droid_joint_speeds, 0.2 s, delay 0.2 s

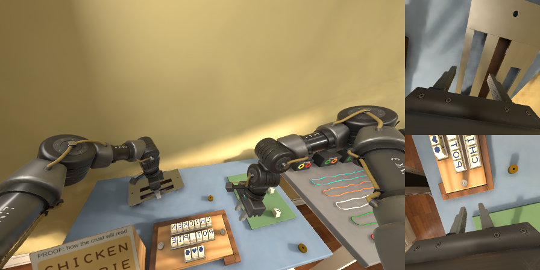R joints 103 42 -116 135 -59 -5 -92, 386 -213 123, 0 21 -98, 100 0 0, 28. L joints 92 5 -125 64 -59 17 -104, 618 133 36, 0 0 -100, 97 24 0, 72. Torso joints 802. Base. Camera 138 -17 659, 83 -16 -54, -19 -98 0

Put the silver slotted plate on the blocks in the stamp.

[0.00, 0.00, 0.00, 0.00, 0.00, 0.00, 0.00, 0.75, 0.01, 0.01, 0.00, 0.01, 0.00, 0.00, 0.00, 0.35, -0.001, 0.000, 0.000, 0.00]
